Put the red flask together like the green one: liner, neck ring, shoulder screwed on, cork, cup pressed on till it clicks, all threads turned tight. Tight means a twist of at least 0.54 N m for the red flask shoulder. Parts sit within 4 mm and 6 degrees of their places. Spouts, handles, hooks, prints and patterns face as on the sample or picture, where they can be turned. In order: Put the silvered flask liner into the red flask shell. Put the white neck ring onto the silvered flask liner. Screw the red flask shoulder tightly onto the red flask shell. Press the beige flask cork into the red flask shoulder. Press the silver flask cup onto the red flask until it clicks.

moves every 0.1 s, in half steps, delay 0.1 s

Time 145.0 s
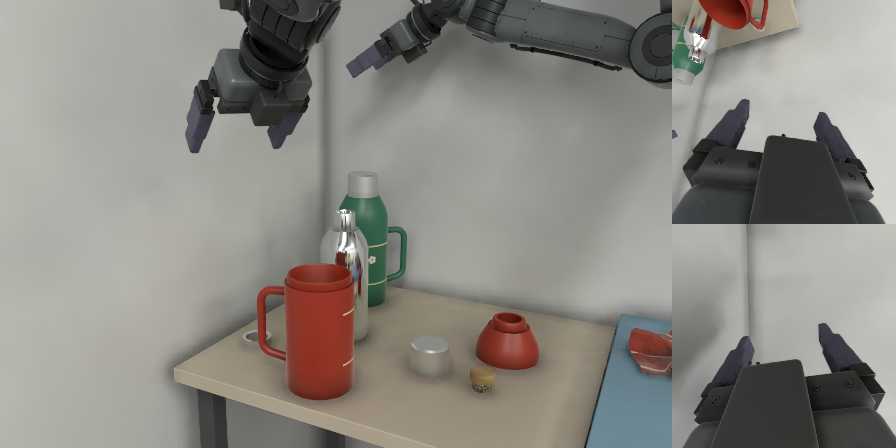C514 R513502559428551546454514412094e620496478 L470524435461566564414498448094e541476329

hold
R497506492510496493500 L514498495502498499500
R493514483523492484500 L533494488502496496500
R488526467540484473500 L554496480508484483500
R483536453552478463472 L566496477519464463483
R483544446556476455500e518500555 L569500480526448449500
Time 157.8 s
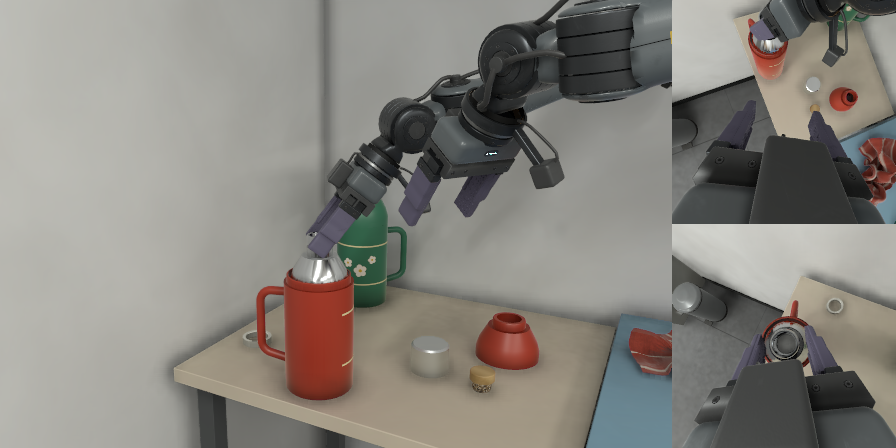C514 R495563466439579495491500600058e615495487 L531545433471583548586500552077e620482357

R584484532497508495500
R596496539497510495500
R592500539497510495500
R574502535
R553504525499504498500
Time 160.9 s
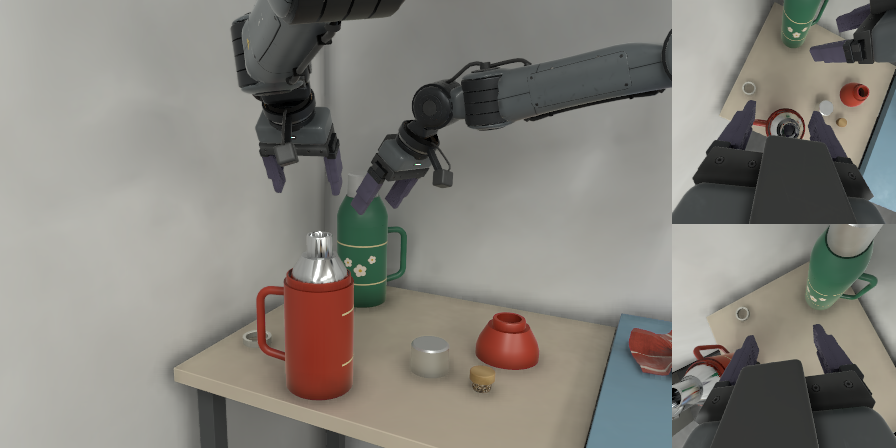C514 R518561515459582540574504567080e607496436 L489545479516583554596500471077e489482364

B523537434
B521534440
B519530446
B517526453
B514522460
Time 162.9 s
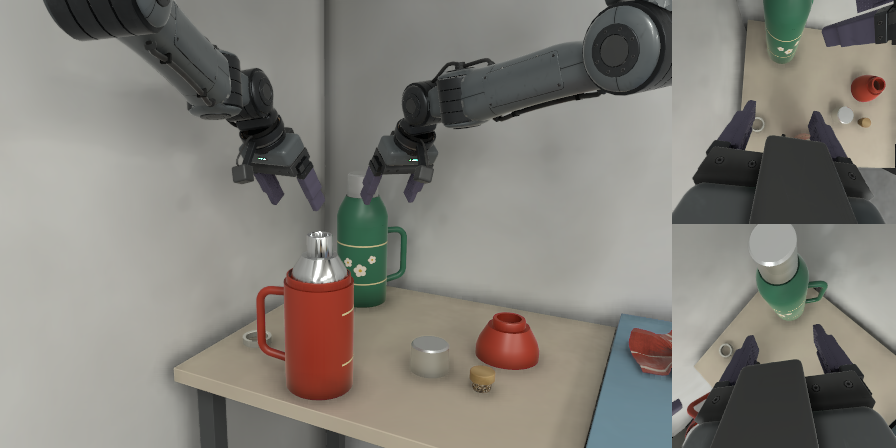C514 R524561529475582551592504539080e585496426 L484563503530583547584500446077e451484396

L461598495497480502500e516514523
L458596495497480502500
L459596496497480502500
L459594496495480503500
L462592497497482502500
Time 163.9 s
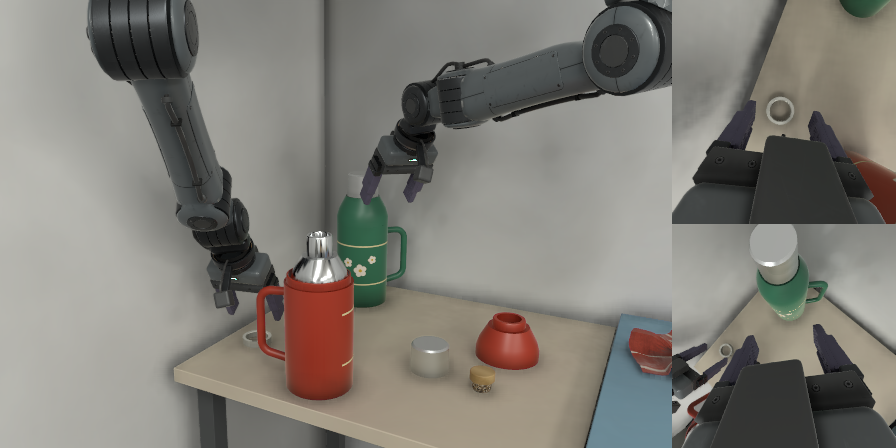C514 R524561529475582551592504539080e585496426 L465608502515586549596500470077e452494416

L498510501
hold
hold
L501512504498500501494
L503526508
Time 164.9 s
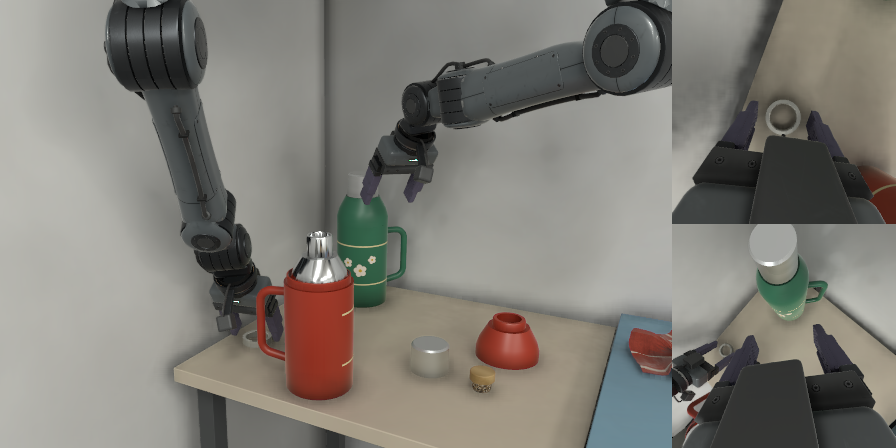C514 R524561529475582551592504539080e585497426 L466618505515586548596500470067e452496427

L500502500500500500500
hold
L502500499500500500494
hold
L500500500500500500494
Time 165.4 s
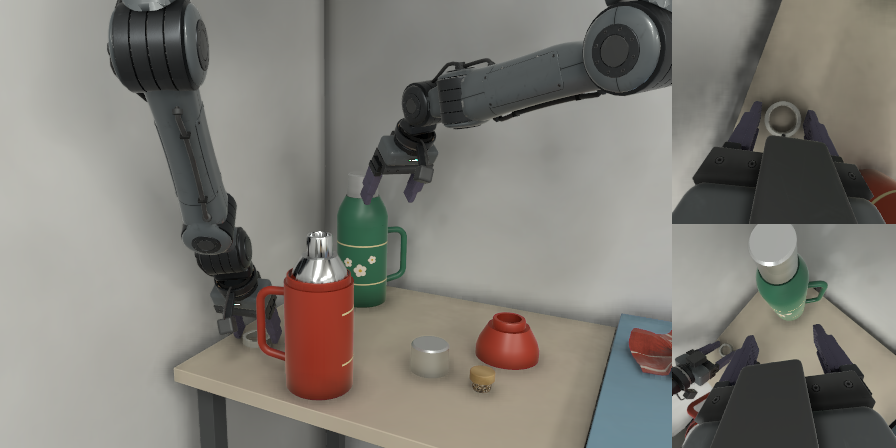C514 R524561529475582551592504539080e585497426 L466619505515586548596500470061e452497428

hold
L500500500500500500494
hold
L500500500500500500494
hold
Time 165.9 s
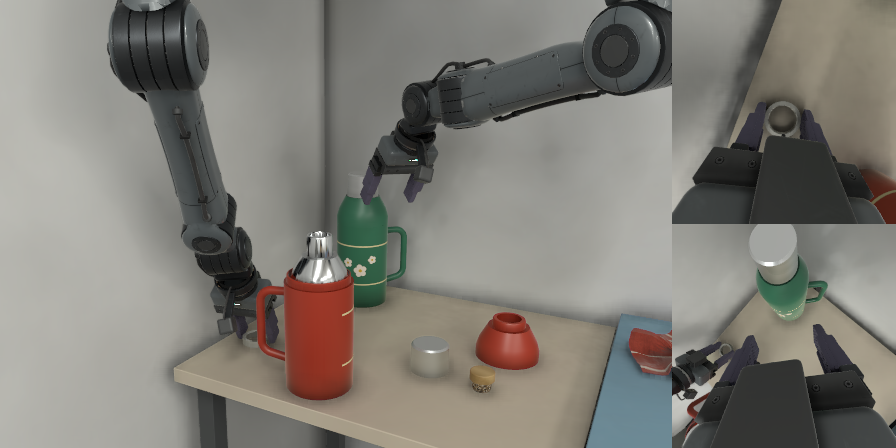C514 R524561529475582551592504539080e585497426 L466619505515586548596500470050e452497428

hold
hold
L501480497
L504454492500502500500
L510430483500506500500
L516412477500512500500
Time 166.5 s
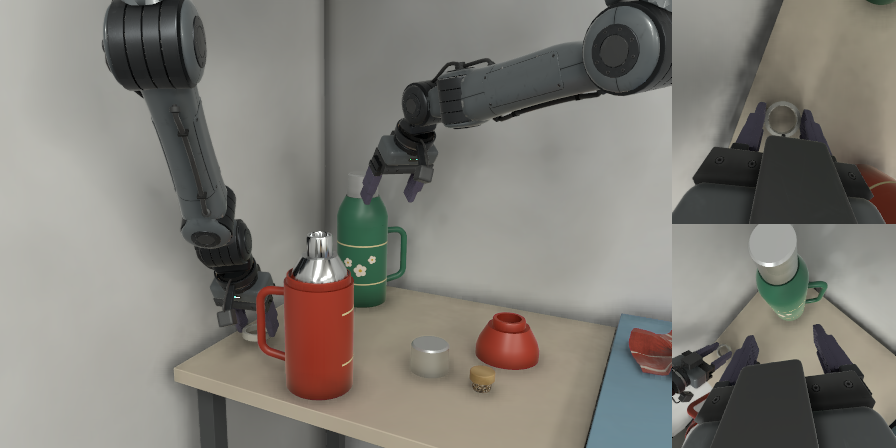C514 R524561529475582551592504539080e585497426 L467612504515586548595500469050e452494417

L518402473502520499500e492468416
L519402471502526499500
L522402468500530500500
L525402466500532500500
L526404463502534499500
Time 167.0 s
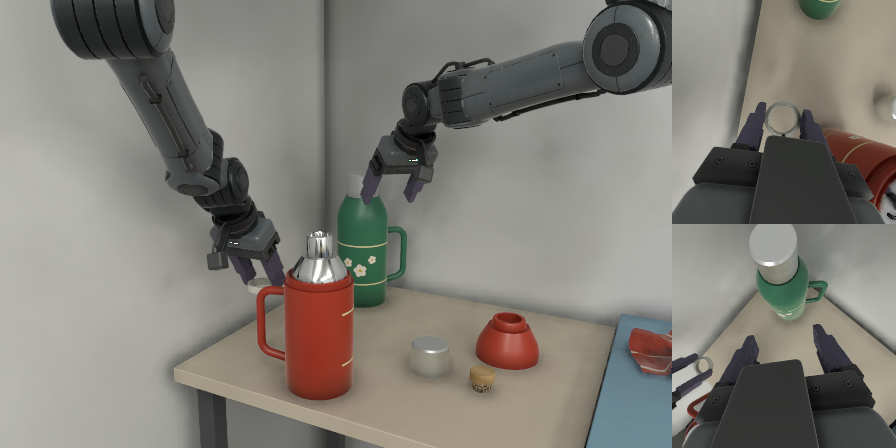C514 R524561529475582551592504539080e585496426 L472585496525587543586500449050e446485397

L528406459502534499500
L531406457500534500500
L535410455500534500500
L543418449499534498500e477470465
L550430442499530498500
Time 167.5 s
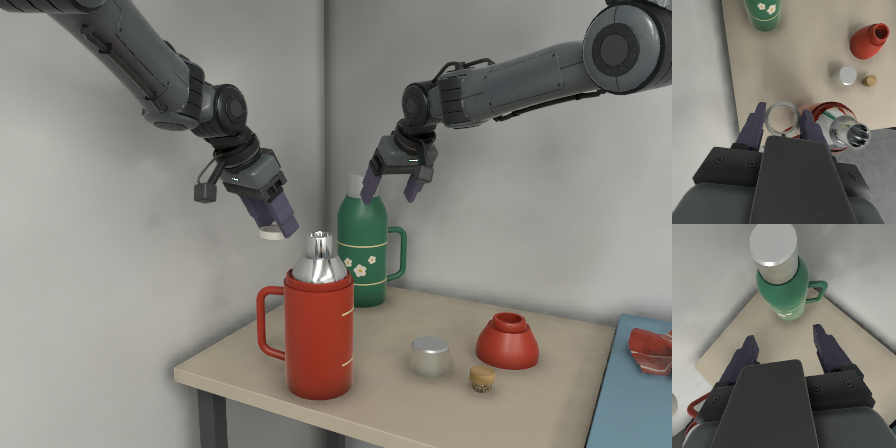C514 R524561529475582551592504539080e585496426 L480560484537586534566500425050e437476386

L558454436500524500500
L560480435500516500500
L552500448501508497500
L535512467
L518518480500502500500
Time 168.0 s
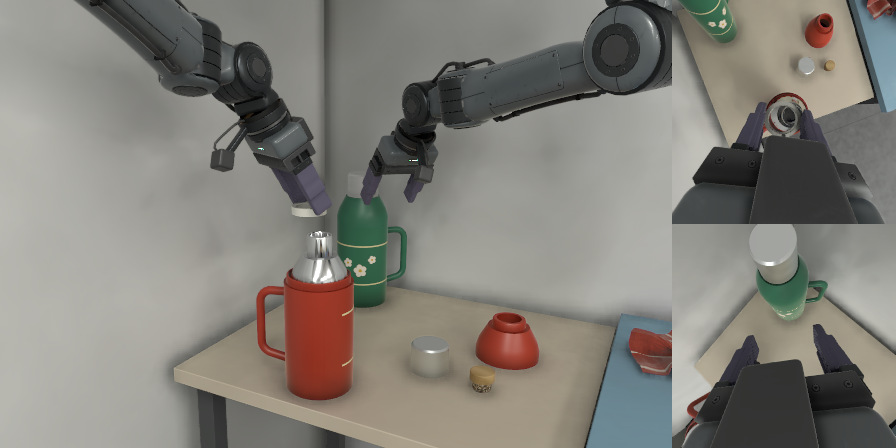C514 R524561529475582551592504539080e585496426 L495552468543586527554500416050e439468378

L509518492
hold
hold
hold
L500512500
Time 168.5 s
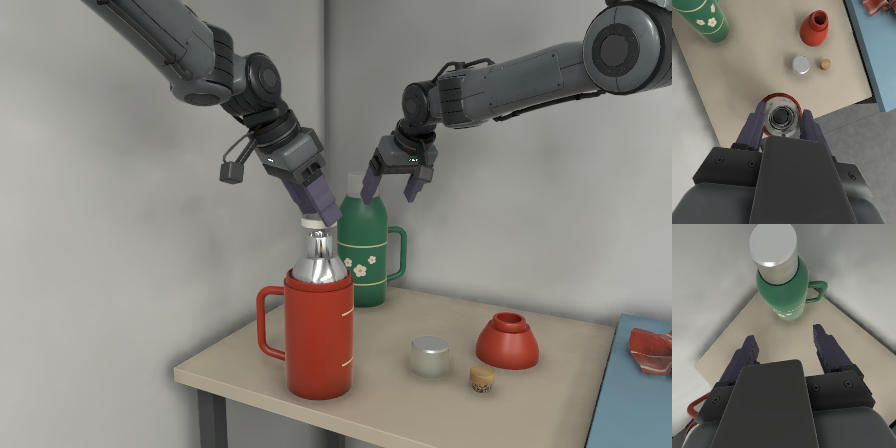C514 R524561529475582551592504539080e585496426 L496555467543586527553500415050e440469378

L500524500
L498528501
L498528501e510508508
L500530500e510510508
L500530500
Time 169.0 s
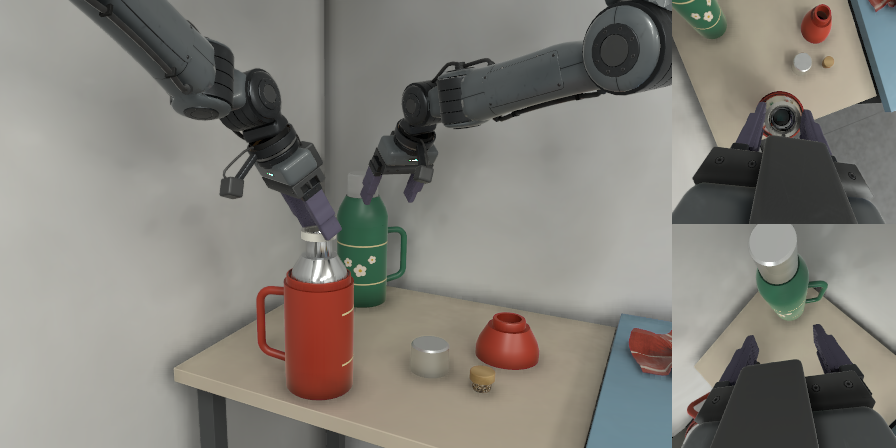C514 R524561529475582551592504539080e585496426 L496561467543586527553500415050e441471380

L500524500
L500518500
hold
hold
hold
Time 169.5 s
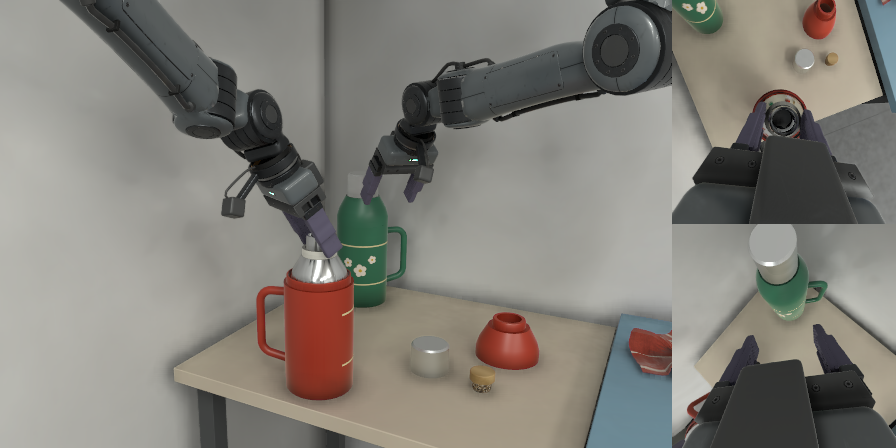C514 R524561529475582551592504539080e585496426 L496566467543586527553500415050e441473382

L500500500500500500520
hold
hold
hold
hold
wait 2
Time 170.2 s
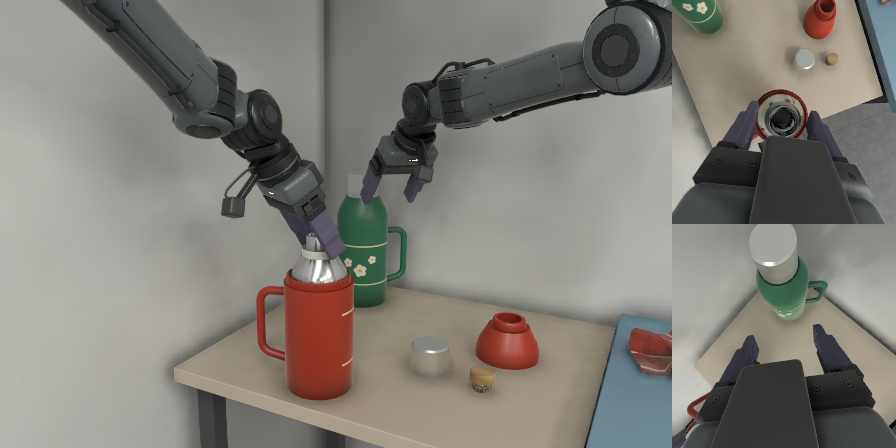C514 R524561529475582551592504539080e585496426 L496566467543586527553500415070e441473382

hold
R517508486 L489488495
R536518471499496496500 L478476488
R560532453495484486500 L455482480498500504500
R573538444492470477500 L436496476496502505494
R581544438487452466500 L421516479496502508500
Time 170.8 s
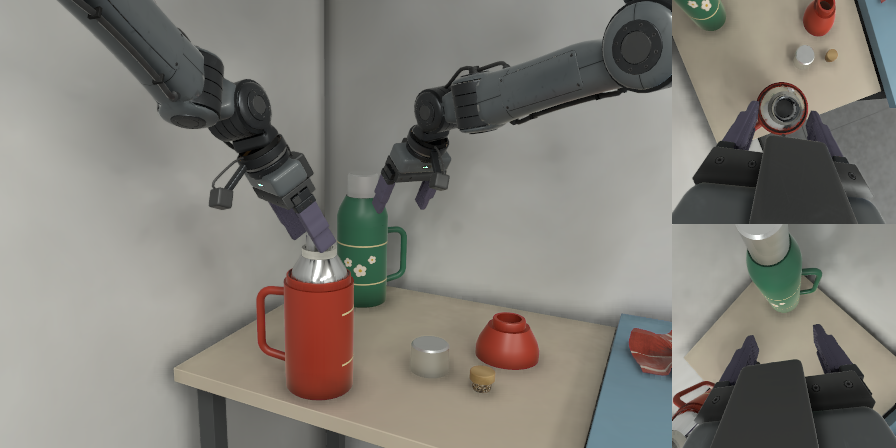C514 R534566521477585547588498547080e594494421 L489563464542587526553500415070e435468379

R582548435484440458500 L414534483494502509500
R583548437479434458500 L423554496494504509500e471514522
R581550438477430462500 L435568510495504511494
R583552441476430468500 L451572521494502509500
R582554440474432472500 L464568525496502508494
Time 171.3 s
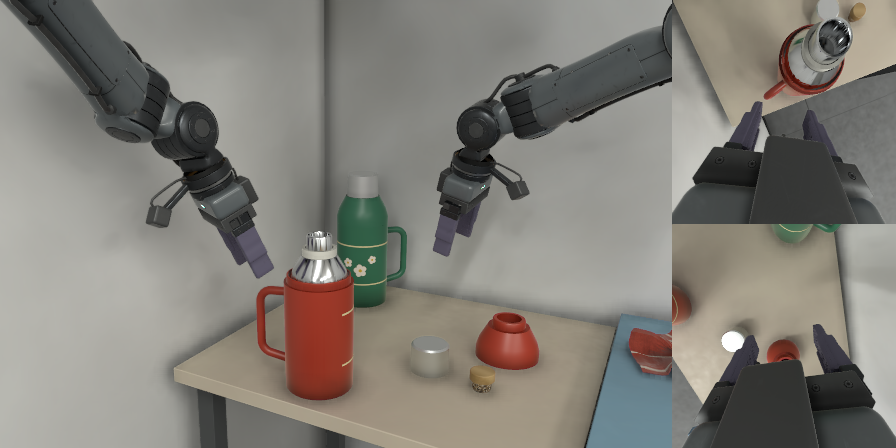C514 R556579504490597521543485589080e609488427 L469576463535591520550500414060e427473386

R576556444474440479500 L480554523
R567556450478452486500 L494538516498500501494
R546552464487472492500 L502524511498500501500
R524546482493488497500 L503516505500500500496
R510534493 L501508502
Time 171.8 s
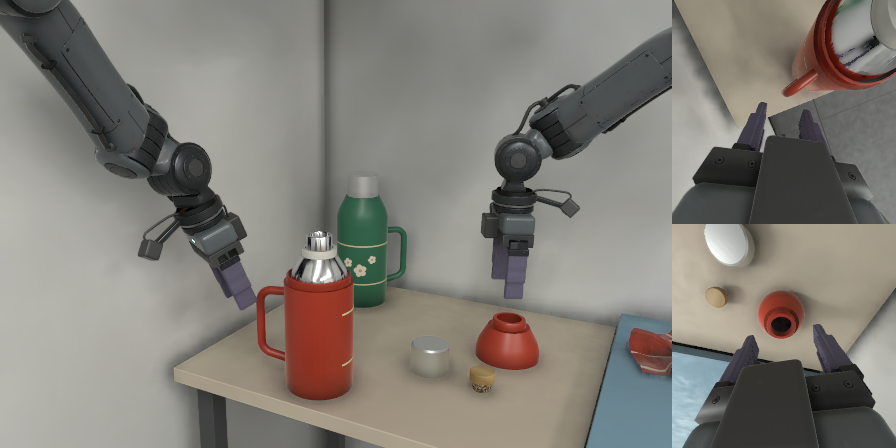C514 R573594491500600501500499600080e613487434 L466588468533593519550500413044e428479393

R502522499
hold
R498502501
hold
hold
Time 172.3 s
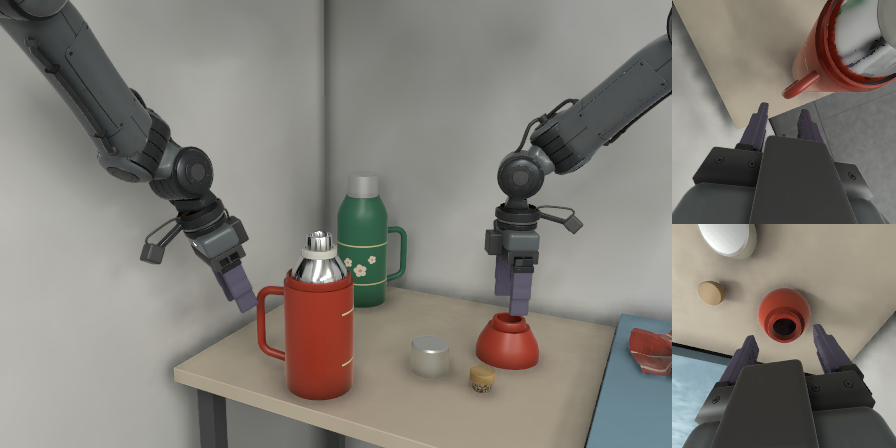C514 R574598490500600500499500600080e612487435 L466588468533593519550500413044e428479393

R500514500500500500493 L512516507500500500493
R500528500 L522532514
R501532502 L528540517
R499530503502500499500 L529540514
R499524498 L522532512
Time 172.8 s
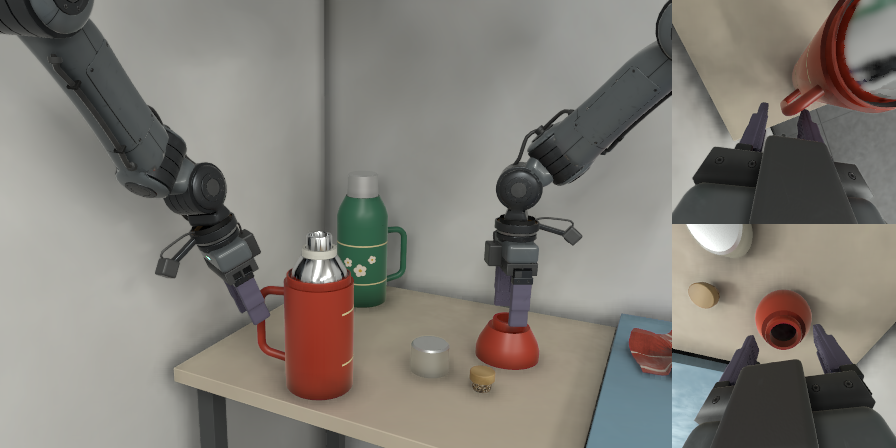C514 R574604491500600500499500600080e609489437 L471596471533593519550500413037e432484399

R500518500 L516520509498500501497
L508510504
R500502500 L501502502
hold
R502500499500500500493 L500500500501500502493
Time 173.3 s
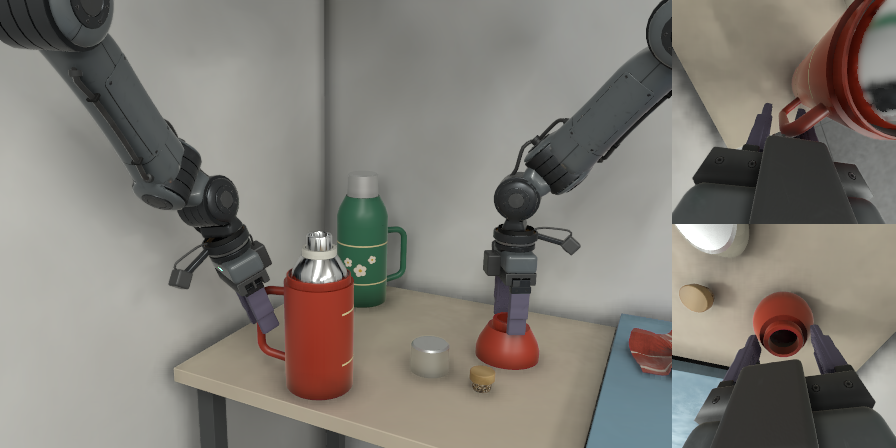C514 R574607491500600500499500600073e608489438 L473599472533593518550499413034e433486401

R500500500 L500500500
R500500500500500500493 L500500500500500500493
hold
R498500501500500500493 L498500501500500500493
hold
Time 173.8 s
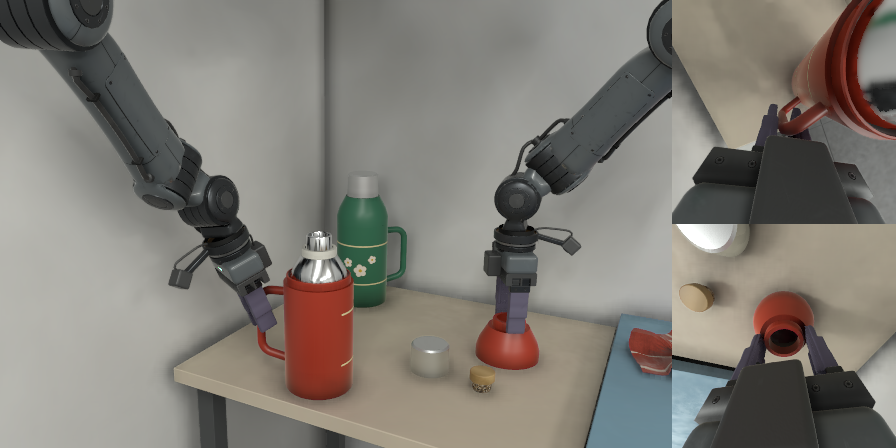C514 R574607491500600500499500600053e608489438 L473599472532593519550500413018e433486401

R500500500500500500493
hold
R500500500500500500493 L502500499499500498493
R500500500500500500504 L502500499499500498504
hold
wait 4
